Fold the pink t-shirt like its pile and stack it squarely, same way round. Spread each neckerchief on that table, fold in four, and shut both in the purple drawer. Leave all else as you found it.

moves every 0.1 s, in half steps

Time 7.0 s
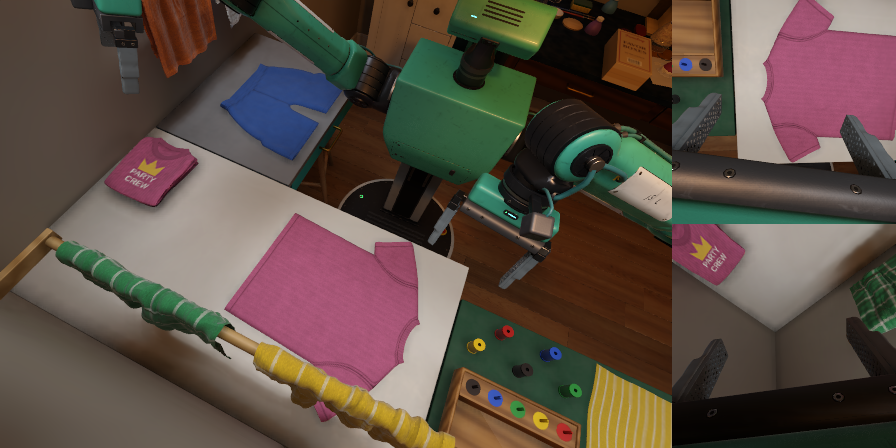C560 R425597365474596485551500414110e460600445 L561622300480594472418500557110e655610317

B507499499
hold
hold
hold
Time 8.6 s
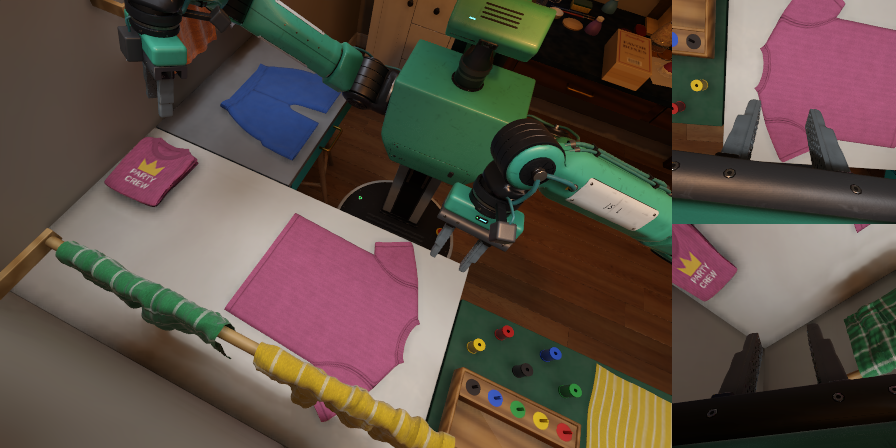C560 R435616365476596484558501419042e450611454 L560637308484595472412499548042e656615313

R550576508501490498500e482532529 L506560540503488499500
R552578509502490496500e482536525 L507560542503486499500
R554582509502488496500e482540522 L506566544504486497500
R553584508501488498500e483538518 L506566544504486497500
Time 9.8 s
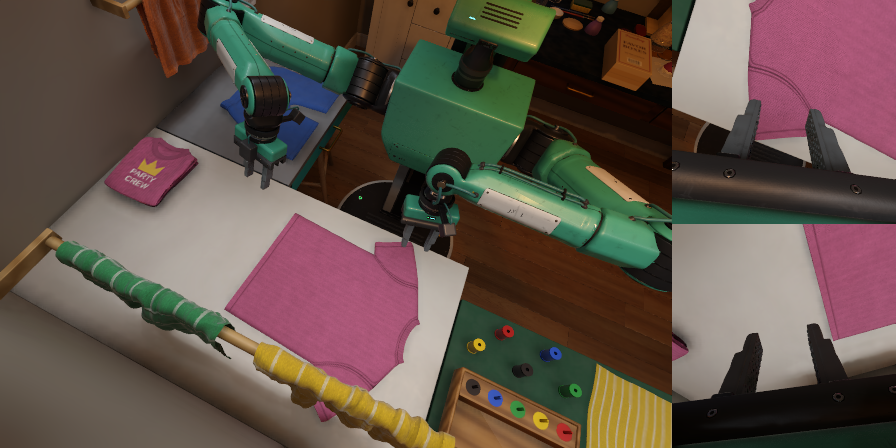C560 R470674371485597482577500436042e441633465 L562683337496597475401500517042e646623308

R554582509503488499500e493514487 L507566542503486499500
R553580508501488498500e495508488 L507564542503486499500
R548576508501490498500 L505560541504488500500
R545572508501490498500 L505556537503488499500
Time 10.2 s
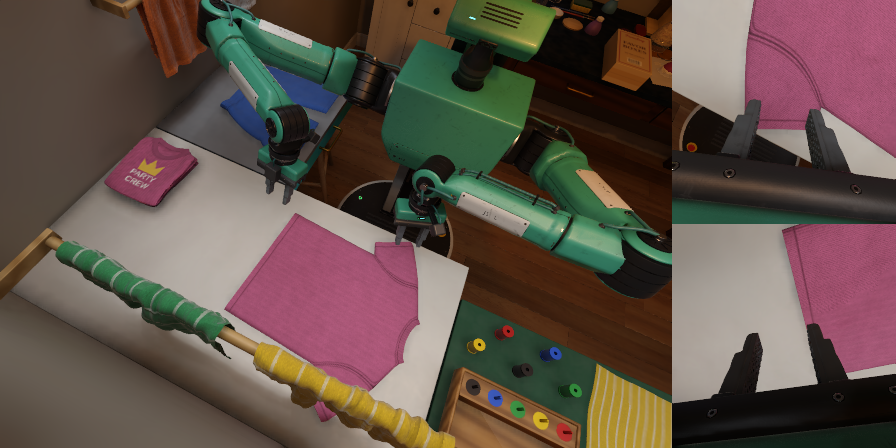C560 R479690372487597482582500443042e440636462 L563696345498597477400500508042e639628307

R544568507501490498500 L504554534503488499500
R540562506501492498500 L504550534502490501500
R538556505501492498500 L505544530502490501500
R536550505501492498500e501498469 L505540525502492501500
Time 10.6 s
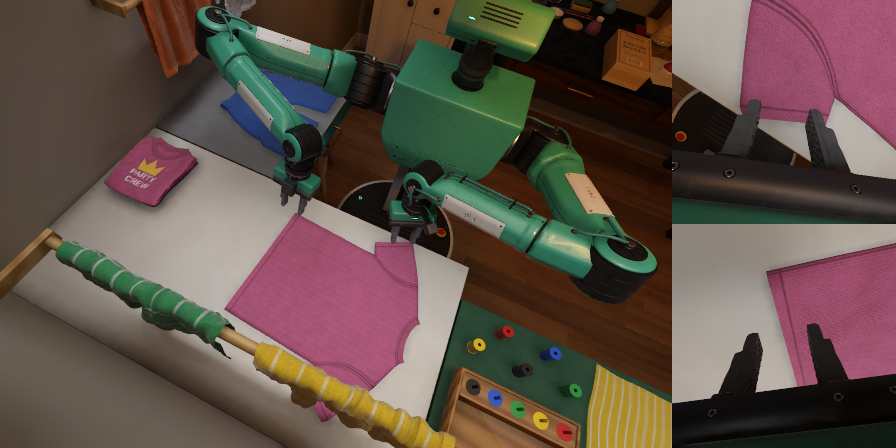C560 R488705373489598482585500448042e439638456 L563707352500598478400500499042e631633306

R528542506500494500500e502498471 L504534522502494501500
R523534503500496500500 L505526521502494501500
R514518503 L502514513
hold
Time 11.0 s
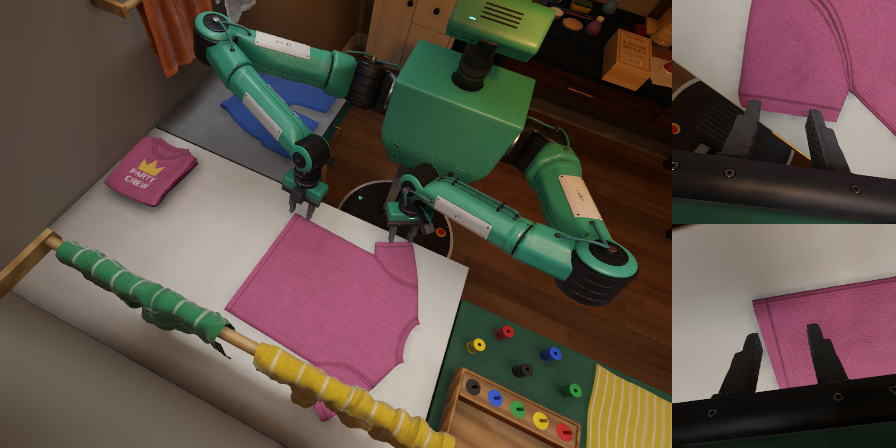C560 R494715374490598482588500452042e439638451 L564714357501598480400500494042e627637306

R504498502
hold
hold
hold
R500498500
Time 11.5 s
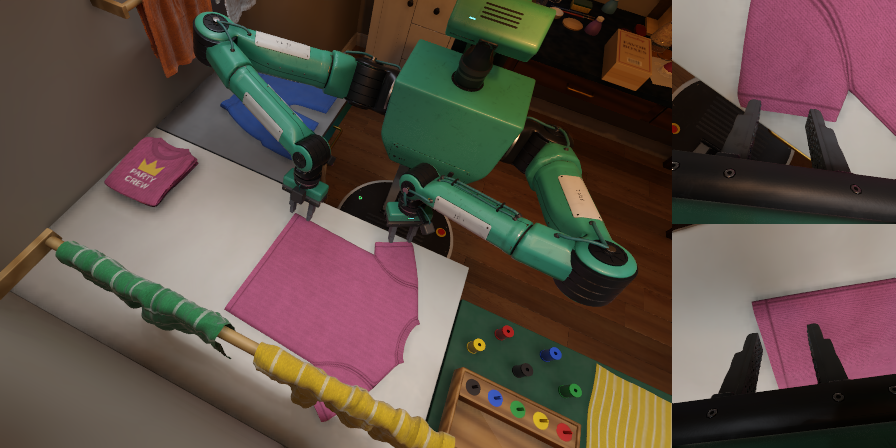C560 R494715374490598482588500452042e439638451 L563715357501598480400500494042e627637306

hold
hold
hold
R504506502 L503506499
R505514503 L504514497e501506498
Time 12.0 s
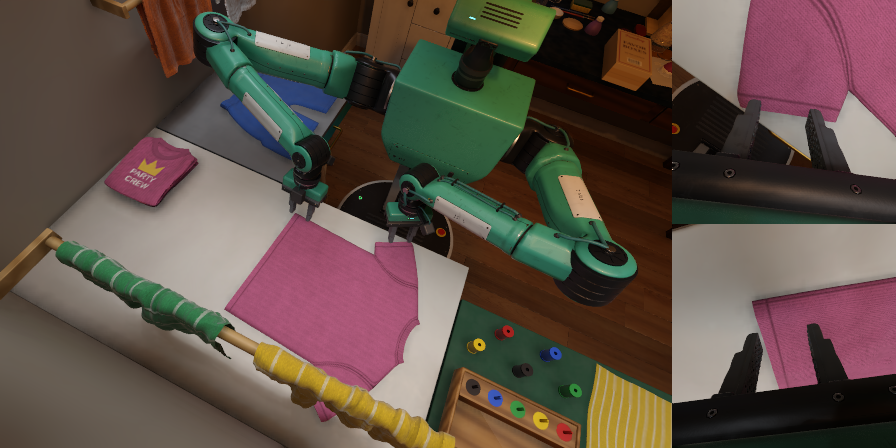C560 R494715374490598482587500452042e439639451 L563715357501598480400500494042e627637306

R505520503 L505522496500498500500e499510497
R505524503502498501500e496518486 L505526496e499514497
R508526502e494528486 L504526497
R508526502500500500500e495526488 L504526497502498501500
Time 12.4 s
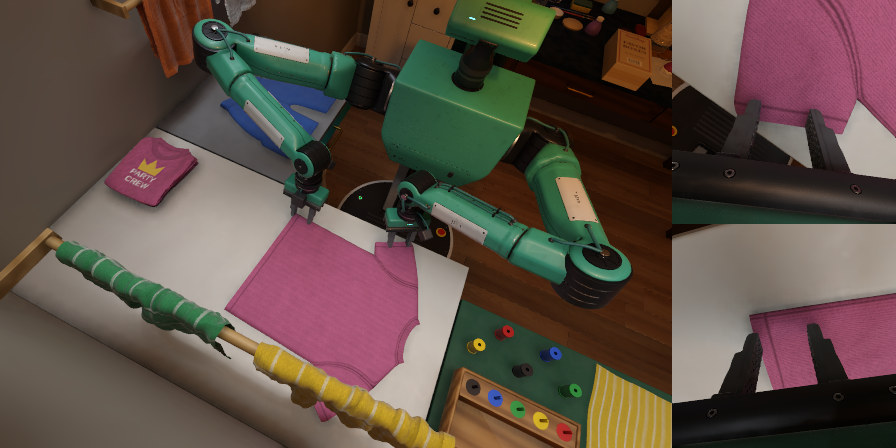C560 R495721375490598483588501452042e438643449 L564721356501598480400500493042e626639306

R505520503 L504522497
R505516503 L504518497
R505508503
hold
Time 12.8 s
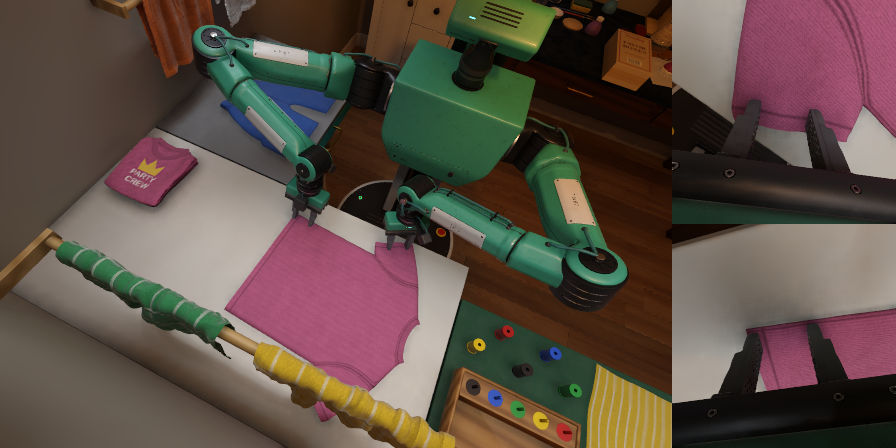C560 R495725375490598483588500452042e438645448 L564723355501598481400500492042e627642305

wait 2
R500500500 L503506499
R500502500
L503504499
R503502499
L503502499
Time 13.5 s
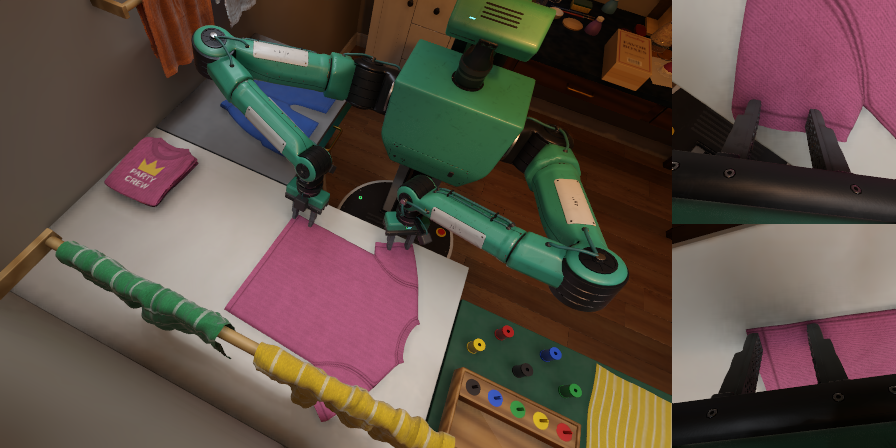C560 R495725375490598483588500452042e438645448 L564723355501598481400500492042e627642305

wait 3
L502504501
hold
hold
R503504499500500500490 L503502499500500500490
R505504498
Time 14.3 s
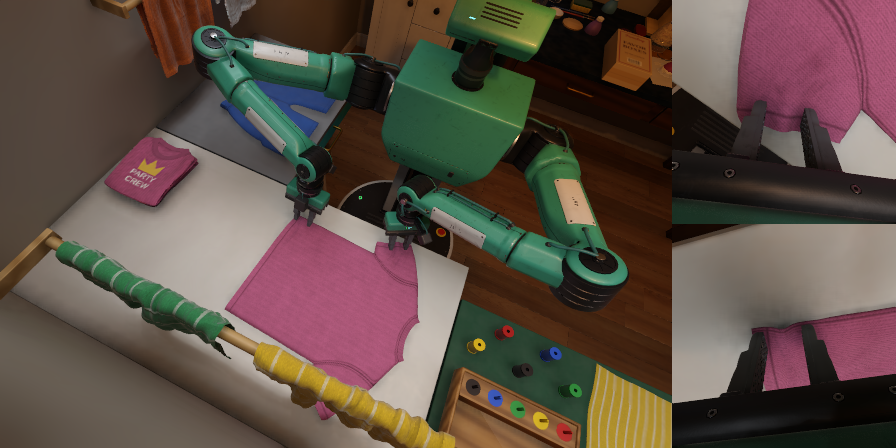C560 R496725375490598483588500452032e438645447 L564723355501598481400500492032e627642305

R505502498
R505502498
hold
hold
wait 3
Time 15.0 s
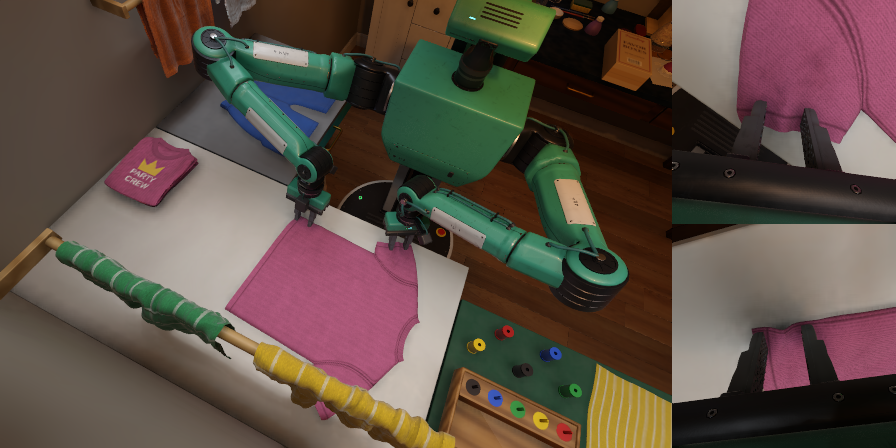C560 R496725375490598483588500452032e438645446 L564723355501598481400500492032e627642305

R504504500500500500490 L502504501498500499490
R507504499500500500490 L502504501498500499490
R508504498 L502504501500500500500
hold
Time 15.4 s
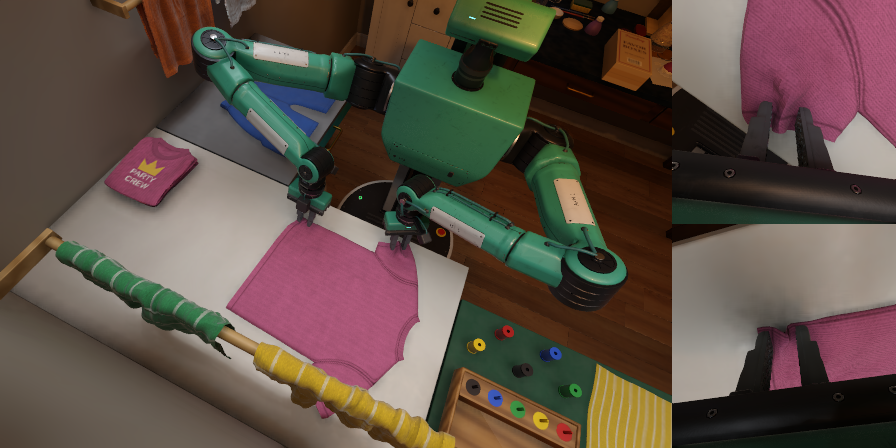C560 R497725374490598483588501452022e438644445 L564723355501598480400500492023e626642305

hold
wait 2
R502504501500500500503
hold
hold
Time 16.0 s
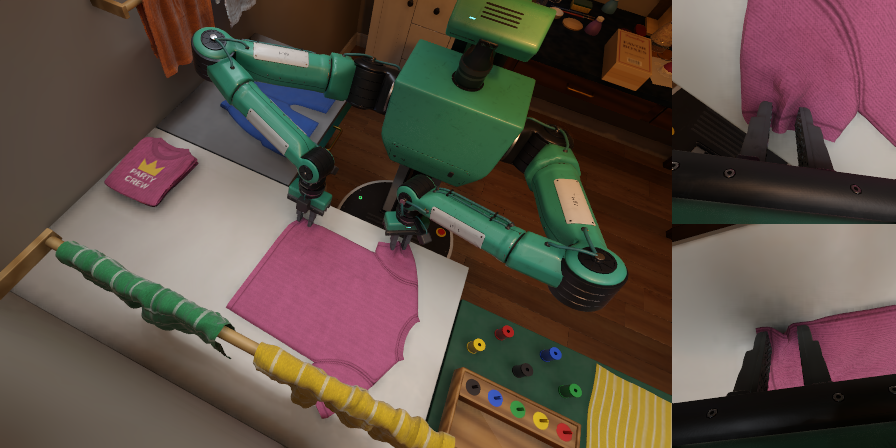C560 R497725374490598483588501452025e438644445 L564723355501598480400500492023e626642305

R504504502500500500490 L503502499500500500490
R505504498 L503504499500500500490
R508502498 L504504502500500500490
hold
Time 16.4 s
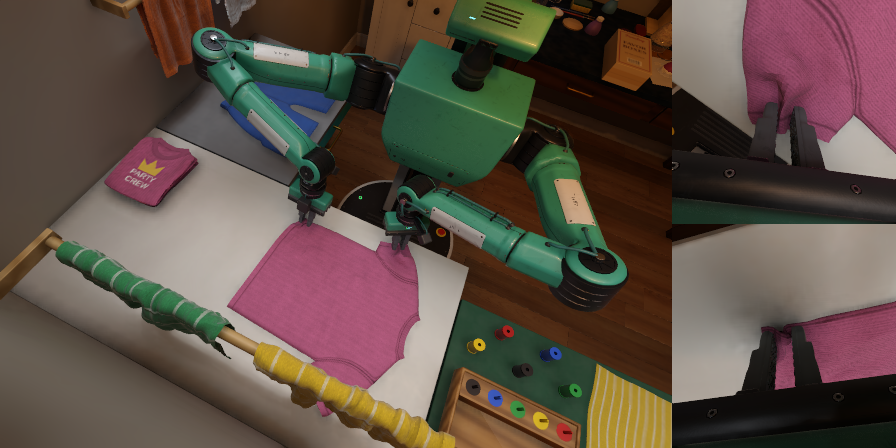C560 R497725374490598483588501452015e438644444 L564723355501598480400500492013e627642305

hold
hold
hold
L502504501500500500503
hold
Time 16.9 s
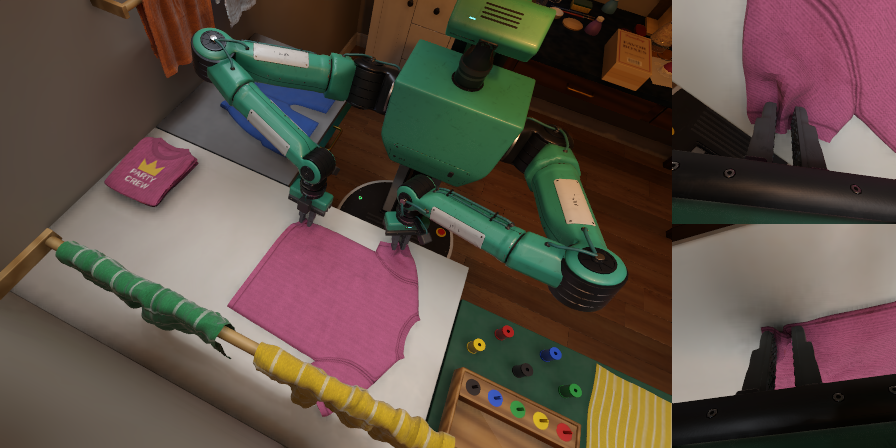C560 R498725374490598483588501452015e438644444 L564723355501598480400500492016e626642305

hold
R504504500500500500493 L503504499500500500492
R505504498500500500493 L503502499500500500492
R508502498501500498493 L504504502500500500494
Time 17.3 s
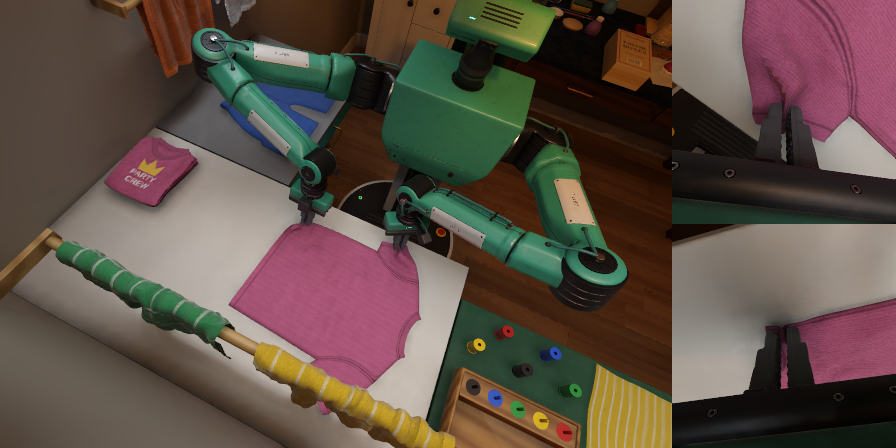C560 R498725374490598483588501452007e438644443 L564723355501598480400500492005e627642305

R508504498 L502504501
hold
hold
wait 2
R504500502501498498500 L502494501503504499500
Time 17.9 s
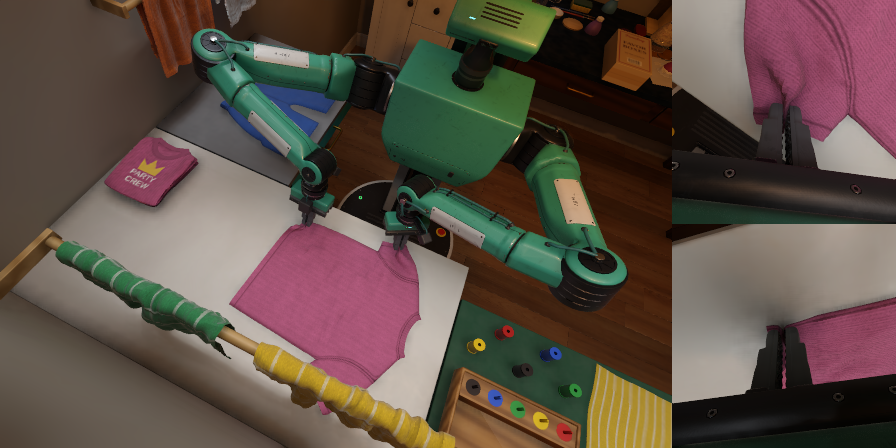C560 R498725373490598483588501452005e439644443 L564723355501598480400500492005e626642305

R504494502504498497500 L502484501506508501500
R503490499506500497500 L501476498506510501500
R504486497506500497500 L500470496506512501500
R501486498507500495500 L498468495509512500500
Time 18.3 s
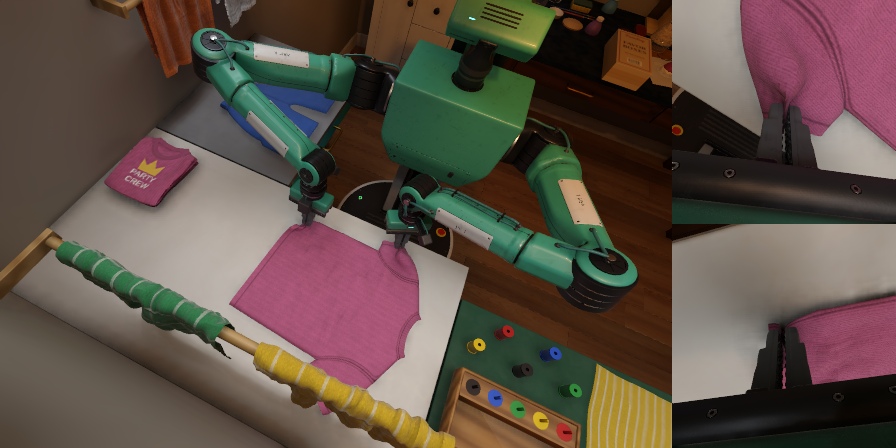C560 R499723373493599487588500452004e439643443 L564719355500599485400500500005e631640304

R499484497509500496500 L496466491509512500500
R498484495509500496500 L493466487509514500500
R498482492509500496500 L492464485510516498500
R495482493509500496500 L491464479510516498500
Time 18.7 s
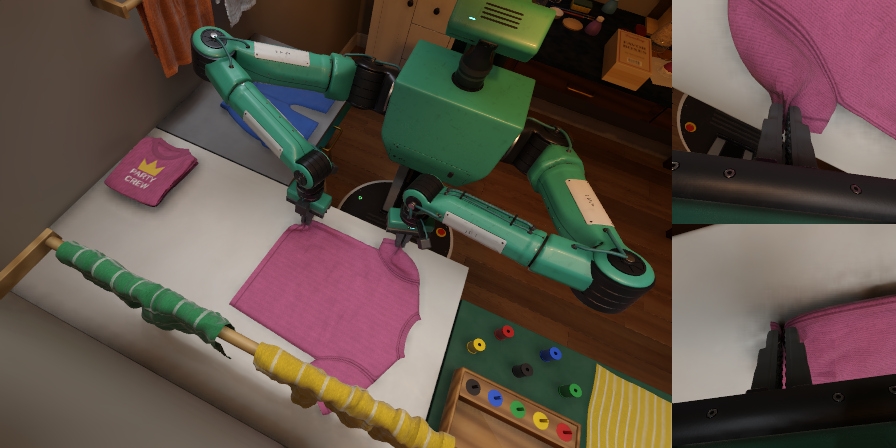C560 R498720372496600494588500452004e439641442 L562711352499600492401500510005e636639304

R496482491509500496500 L487464477510516498500
R495484488510500494500 L486466472512516499500
R494484486510500494500 L483466468513516498500
R492484485512502495500 L480470465511518497500e505500498
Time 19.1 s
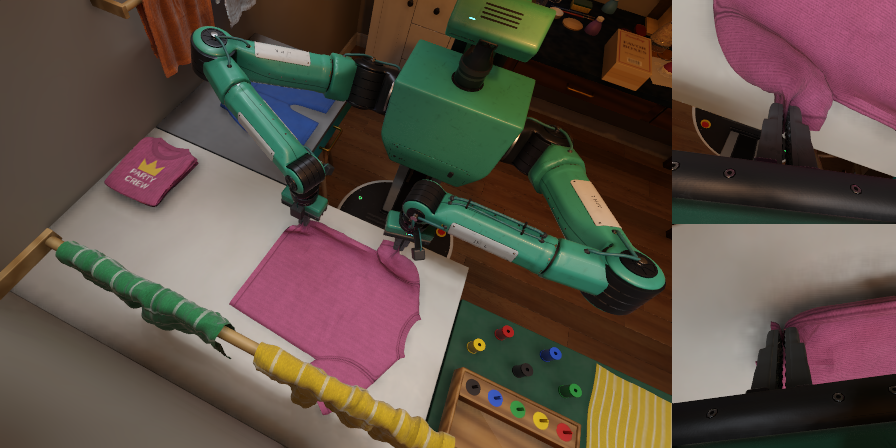C560 R496716369501600501588500452004e440640440 L559704346500600501403500522005e640639303

R492484485512502495500 L480472462511518497500
R492486482511500492500 L478476456511518497500
R492488482511500492500 L476480456511520497500
R491490479512500495500e508490472 L473484454511520497500
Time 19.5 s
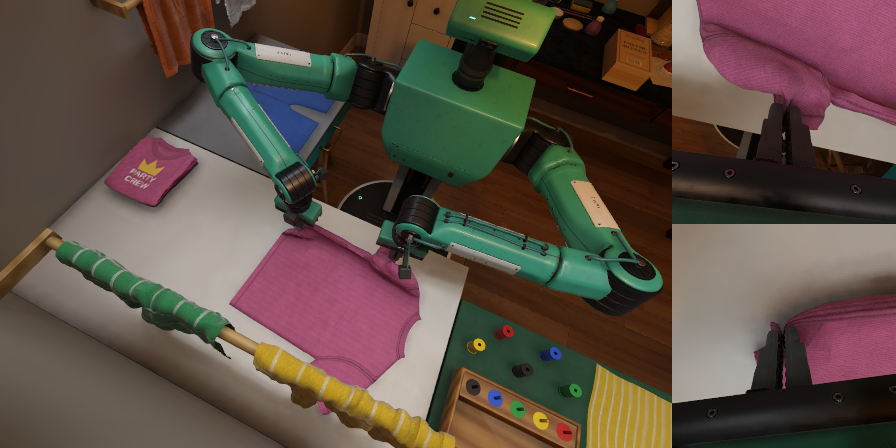C560 R494714365506599510588499452004e441639436 L553699336504600509407500536004e639641303

R491492479512500495500 L474488452512518495500
R491492479512500495500 L474494450510518494500
R490496481510500494500 L476498456509518496500
R495496488506500497500 L485500474505512498500
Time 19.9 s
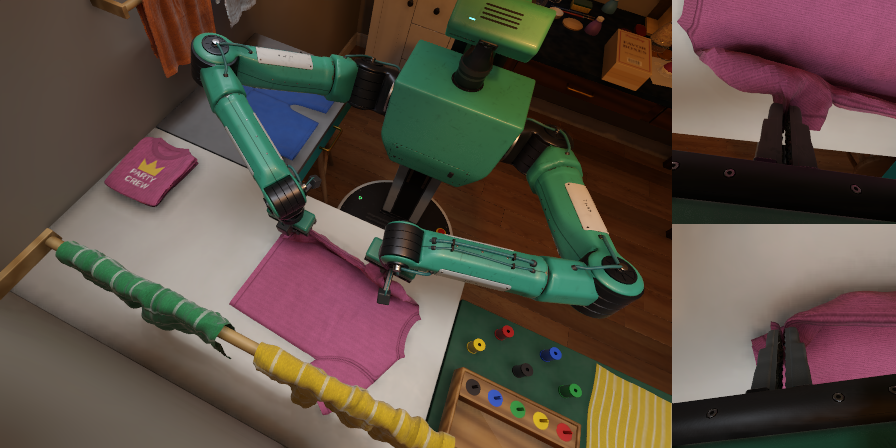C560 R491713360510598519588500452004e442638430 L547697325510598517413500549004e634644303

hold
hold
hold
L502498501
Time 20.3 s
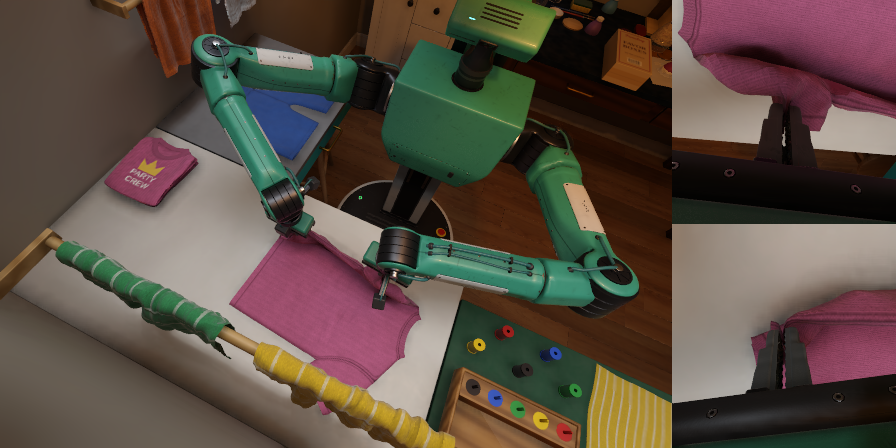C560 R491712360511597520588500452004e442638429 L547697324510598517414500551004e633645303

hold
hold
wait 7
R495498493506500497500 L490500481504508497500e480502503
R491498484510502494500 L478504461507516495500e463508505
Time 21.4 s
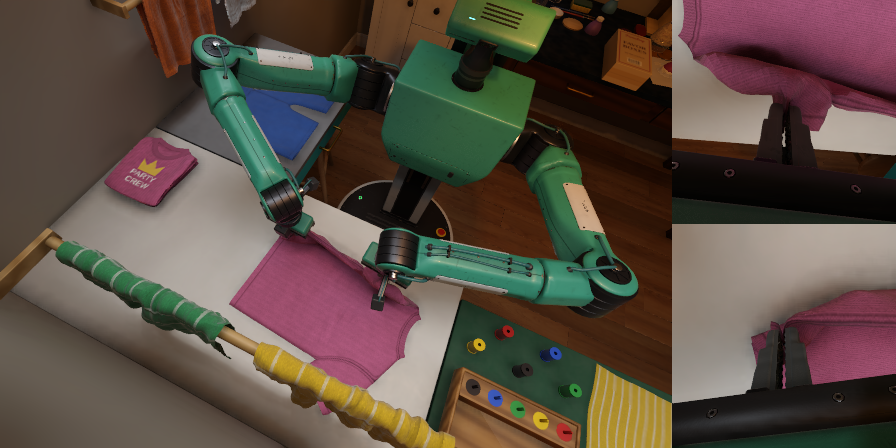C560 R491712360511597520588500452004e442638428 L546697324510598517414500551004e632645303

R488502480512500495500 L474512455510518494500e456518506
R492504482512500495500 L477518458511518492500e455522508
R494504486510500494500 L481520463508518493500
R493506487510500494500 L483522468508518493500
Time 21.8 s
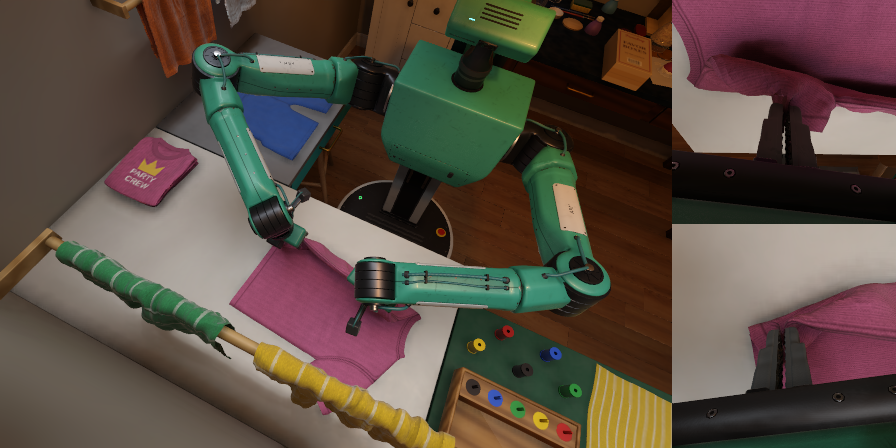C560 R488713355516594529587500451004e444639423 L540701313519595524423500564004e622648305

R495508488510500494500 L486526472506518492500
R497510489509500496500 L486528475506518494500
R498510492509500496500 L491530479506516494500
R497510494509500496500 L493530483506514494500
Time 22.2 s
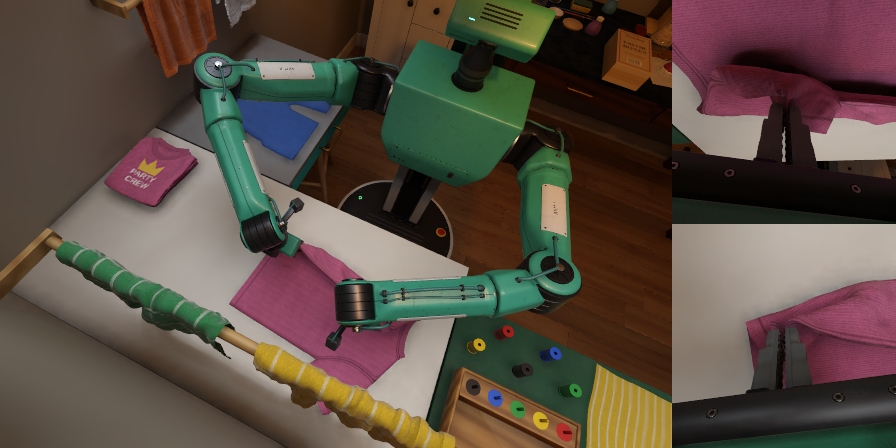C560 R486716353520591536587500451004e445642418 L537708307528592526432500573004e613653307

R498510495509500496500 L493530487506514494500
R500512496509500496500 L497530489506514494500e460506515
R499510497506500497500 L499528493504512493500e462496516
R501510498506502497500 L500524496503512495500e470506514
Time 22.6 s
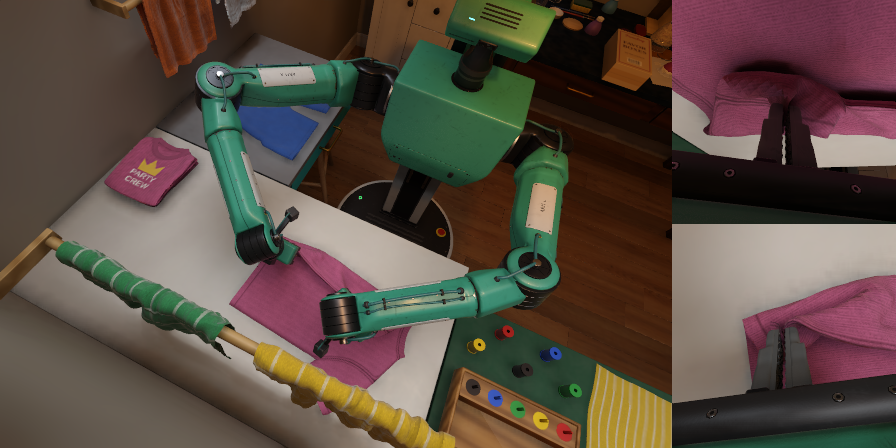C560 R486718351523588542587500451004e446644414 L536714305535590527439500579004e606655310

R502508501506500497500 L501522498503510495500e476516512
R502508501506500497495 L501520498502508496500e479518509
L502510501501506498500e487510507
Le491504504
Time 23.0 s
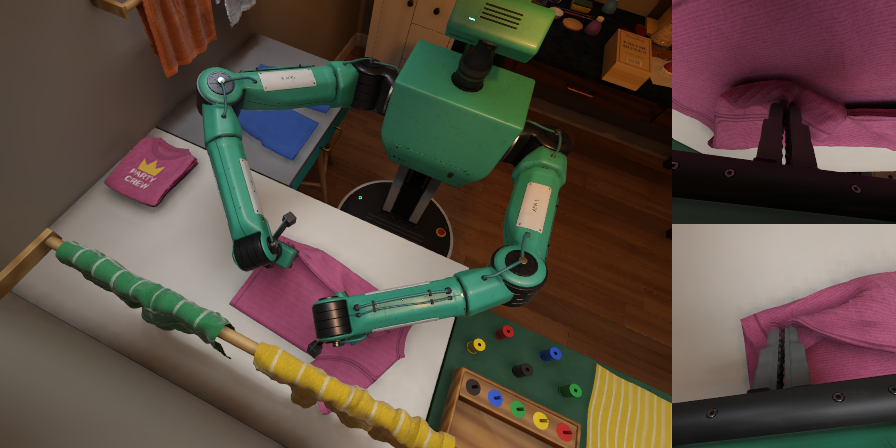C560 R486721351526585546587500451003e447646412 L535719304540588526445500583004e603657312

hold
hold
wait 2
R504494505 L506488506500498500500
R505488507 L511478508e505482498
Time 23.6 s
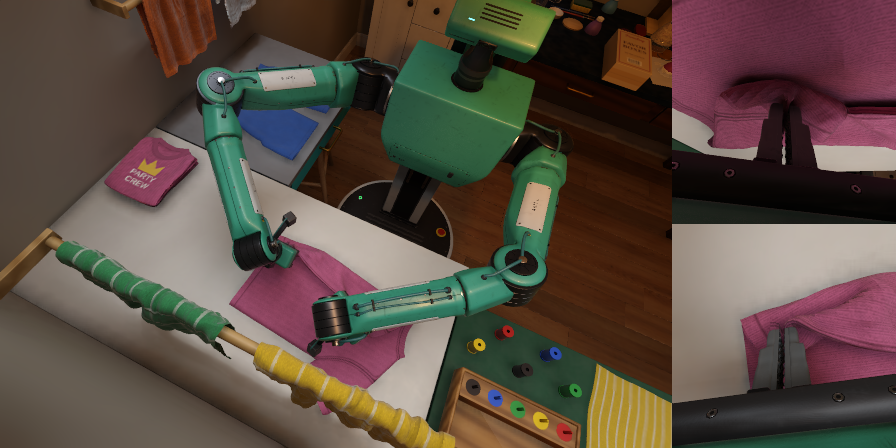C560 R486720352526585546587500451003e447646412 L535718305540588526445500583004e603657311

R508482511503500499500 L516470513500496500500e510464498
R509482514 L518466517500494500500e514468496
R509484516503500499500 L521468520502494501500e520478492
R509486516503500499500 L522474523502496501500
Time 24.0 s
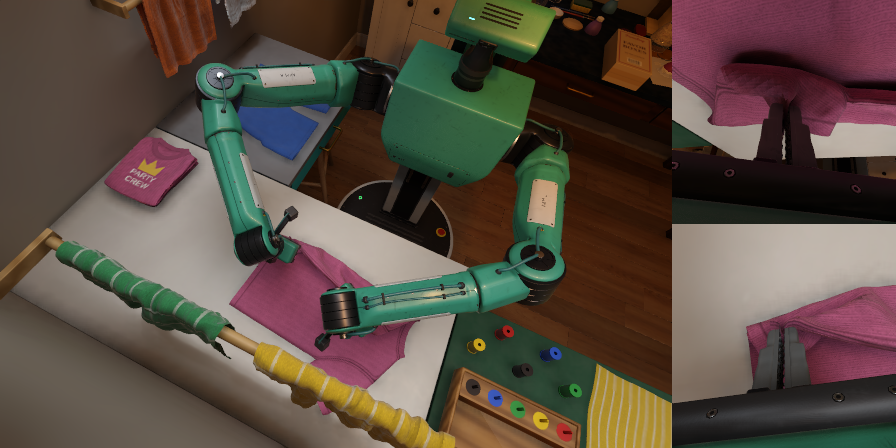C560 R487717354527584547587500451003e446644414 L539712308539588528442500581004e608650310

R511488517503500499500 L524478524500494500500
R511492517503500499500 L526482528500494500500
R511494517503500499500 L529486527500494500500
R510496515e500498500 L527490526
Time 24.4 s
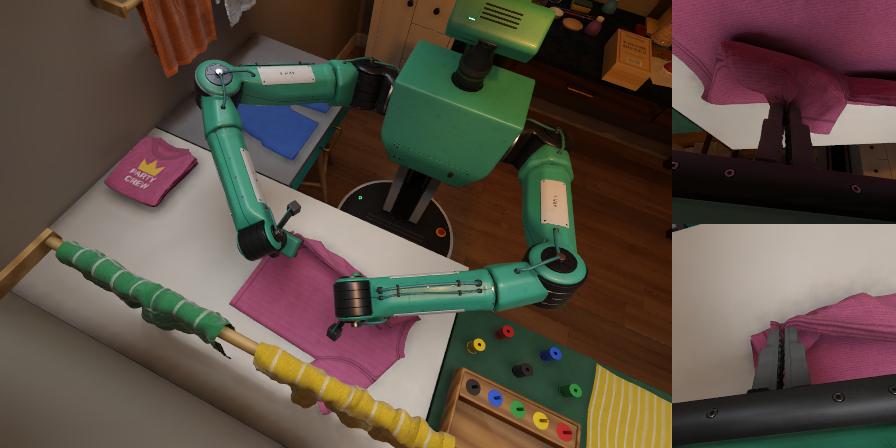C560 R489716358527583548587500451003e445644416 L544708314538588529438500579004e615647308

R509498514e502492501 L522494523500496500500
R506498510e500500500 L517496518
R503498506e499506497 L512496511503498499500
R503498504e502504492
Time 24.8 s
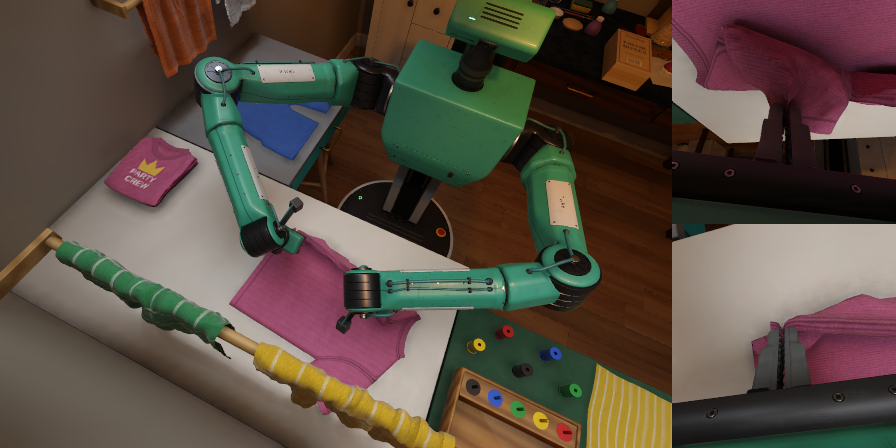C560 R490716360527583549587500451003e445643417 L547707317537588530437500577004e618646306

Re503500495
hold
hold
hold
hold
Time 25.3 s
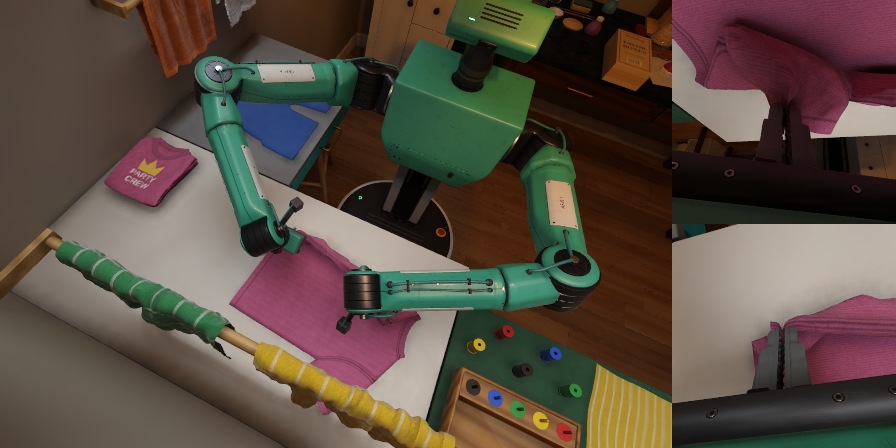C560 R490716360527583549587500451003e445643417 L547707317537587531437500577004e618646306

R498500492503500499500 L499496497
R493502483504500497500 L497494494
R490504476505500498500 L491490491497500501500
R489504474505500498500 L491488491
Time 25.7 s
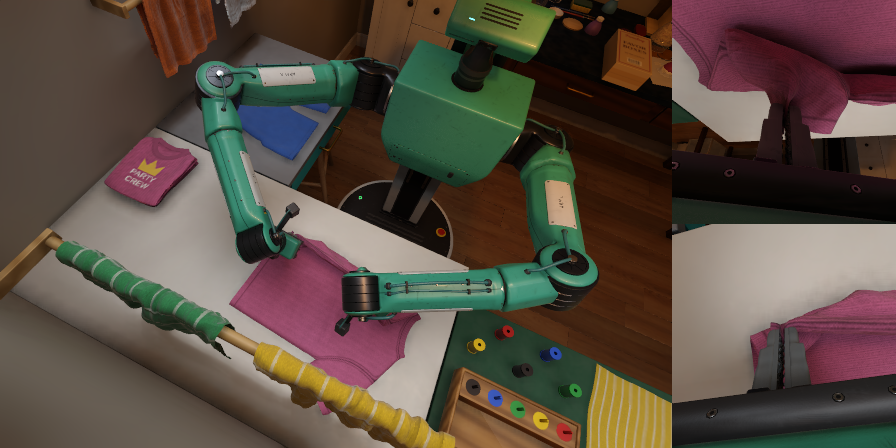C560 R488716356529581551587500451003e446644414 L546706316537588530437500577004e617646307

R492504477504500497500 L493488492
R493502483504500497500 L495492493
R496500491
L501498498
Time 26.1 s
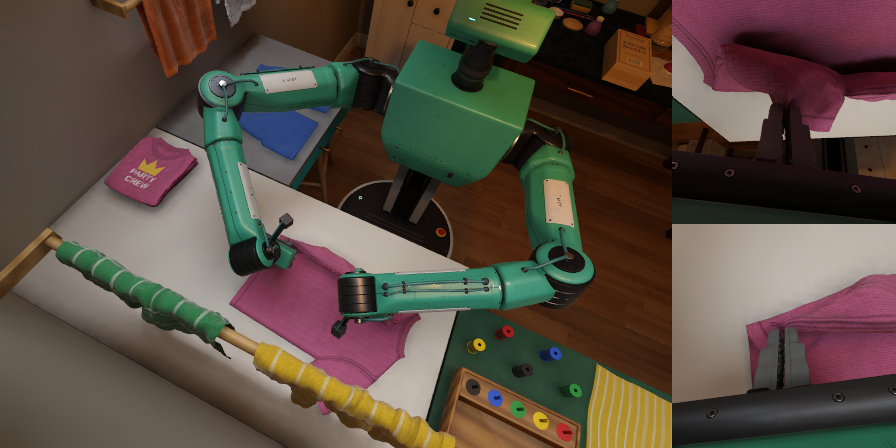C560 R486717352530579553587500451003e448646410 L544705314537588530437500577004e616645308

hold
L504498502
R503498499500500500537
hold
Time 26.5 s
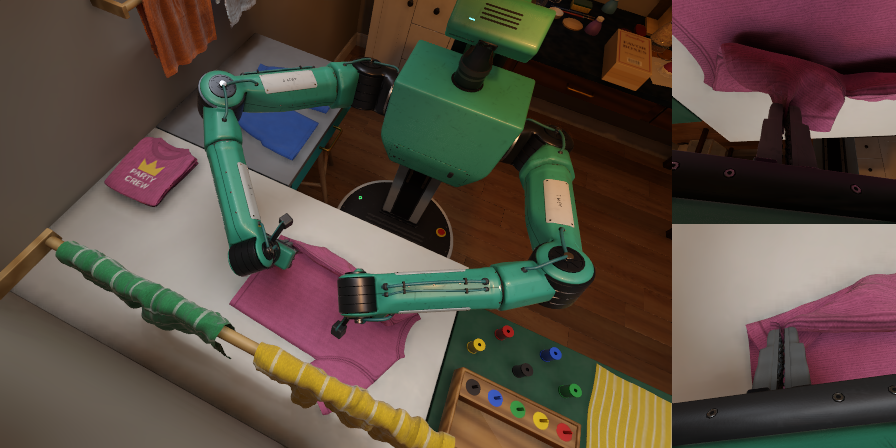C560 R486717352530579553587500451010e448646410 L544705314537588530437500577004e616645308

hold
R502498501497500501500
R499496497
R492492485496500503500
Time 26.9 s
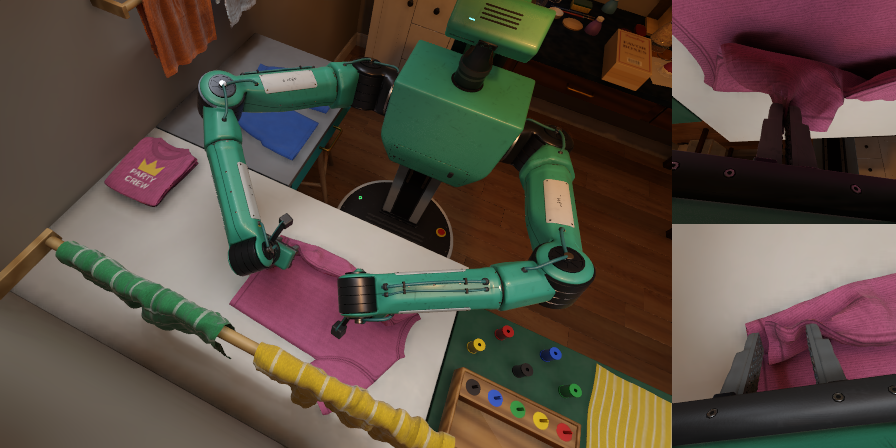C560 R486717352530580552587500451040e448646410 L544705314537588530437500577004e616645308

R485486469495500504500e512494477
R481482463493500505500e514488478
R480480462491500504500e512490482
R478478465487500507500e508490489
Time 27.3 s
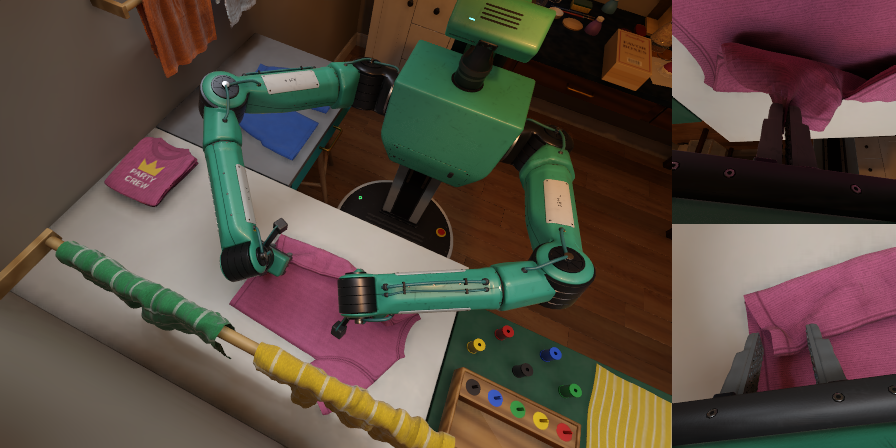C560 R482714344528583548587500451040e450644407 L544705314537588530437500577004e616645308

R476474469484500509500e506482497
R477470472480500512500e503482504
R477470474479500514500e500484509
R476470476477500513500e497482514
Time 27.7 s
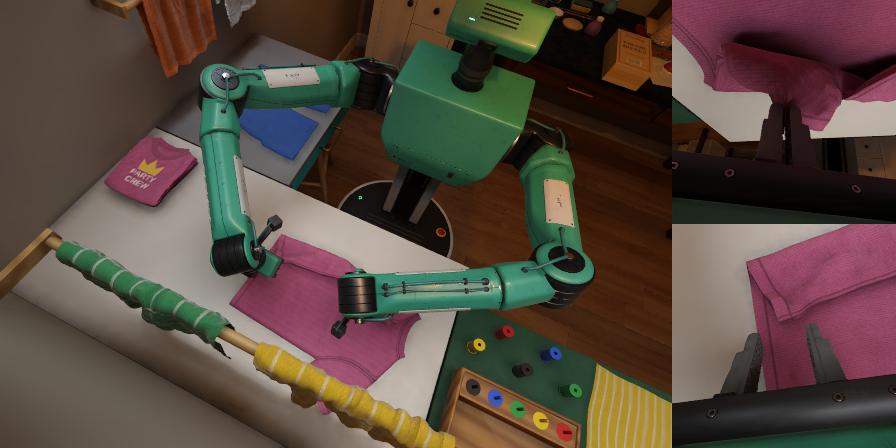C560 R477709338522590538587500451040e450640408 L544705314537588530437500577004e616645308

R477470479477500513500
R484478487484500509500
hold
hold
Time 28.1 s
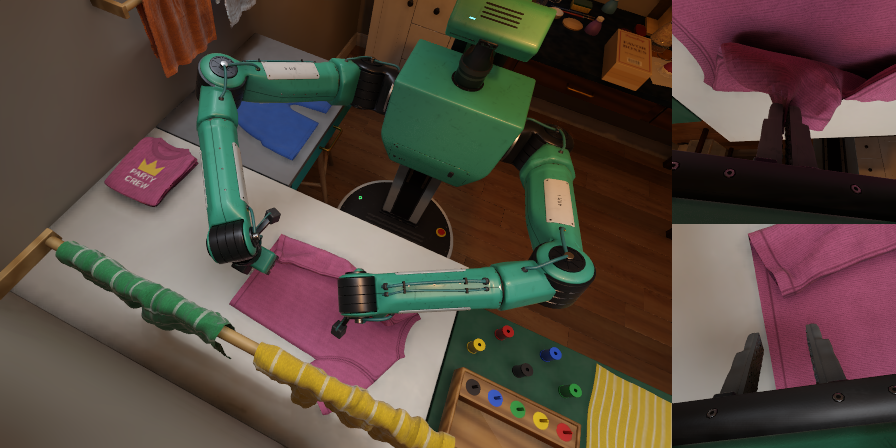C560 R472705334515596525587500451040e449637412 L544705314537588530437500577004e616645308

L509488509500492500500
L517476518500482500500
L523468526500476500500
L524468531502472501500e538482493
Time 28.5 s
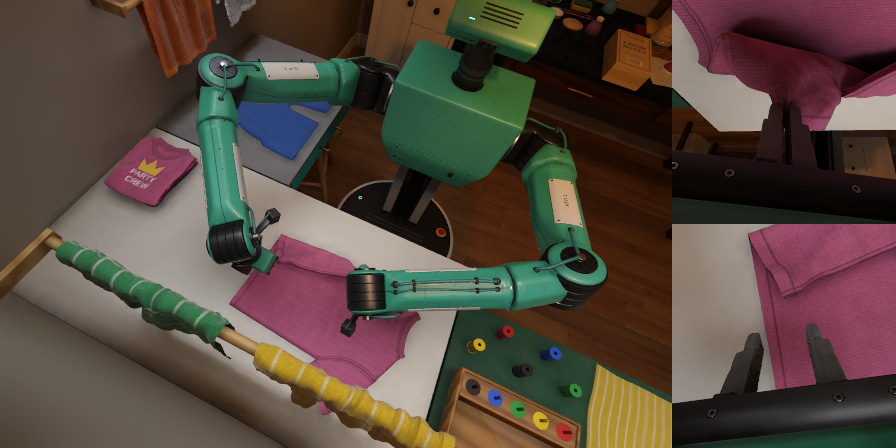C560 R472705334515596525587500451040e449637412 L547701318534588534428500570004e620643306

L526472532502472501500
L526478532500474500500
L525484529500476500500
L522490527500480500500
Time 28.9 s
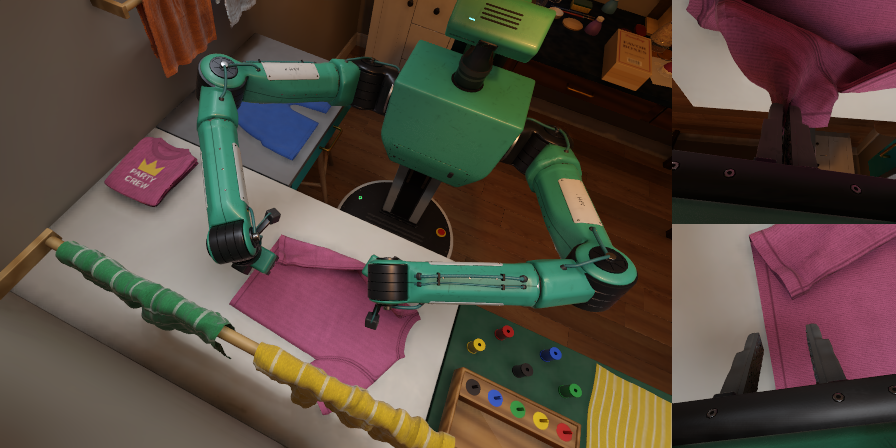C560 R472705334515596525587500451040e449637412 L551696324527588539417500556004e630639305

L517494523500486500500
L513496518502490501500
hold
L504498502
